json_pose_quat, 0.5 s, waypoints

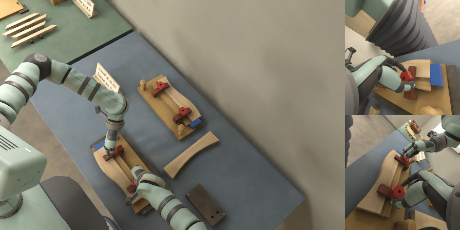R 343 -7 891, 0 0 -100, 29 96 0, 25, tips 15 13 105, 14 65 105, 5 38 53. L 342 155 892, 0 0 -100, 75 66 -1, 22, tips 21 -15 104, 19 -62 106, 6 -38 53. Base. Camera 122 -372 2066, 37 36 -86, 76 -65 5
{"right": {"position": [0.343, -0.007, 0.891], "rotation": [0.003, -0.149, -0.989, -0.002], "gripper": 0.025, "thumb": [0.015, 0.013, 0.105], "index": [0.014, 0.065, 0.105], "middle": [0.005, 0.038, 0.053]}, "left": {"position": [0.342, 0.155, 0.892], "rotation": [0.001, -0.411, -0.912, 0.003], "gripper": 0.022, "thumb": [0.021, -0.015, 0.104], "index": [0.019, -0.062, 0.106], "middle": [0.006, -0.038, 0.053]}, "base": [0.000, 0.000, 0.000]}

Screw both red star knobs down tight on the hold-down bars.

{"right": {"position": [0.343, -0.007, 0.892], "gripper": 0.029, "thumb": [0.013, 0.010, 0.104], "index": [0.013, 0.067, 0.105], "middle": [0.005, 0.037, 0.062]}, "left": {"rotation": [0.000, -0.410, -0.912, 0.000], "gripper": 0.029, "thumb": [0.013, -0.011, 0.104], "index": [0.012, -0.067, 0.106], "middle": [0.006, -0.037, 0.061]}}
